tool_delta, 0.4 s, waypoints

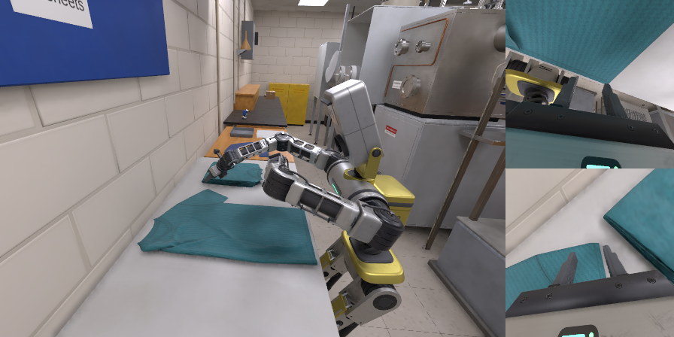R -205 552 1101, -55 73 40, 58 -1 81, 49. L 195 545 894, 40 92 5, -14 0 99, 49. Base. Camera 1501, 2 41 91, 100 -4 0

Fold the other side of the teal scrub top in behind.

R483495545500500500496 L475542564498492496496 B500500500
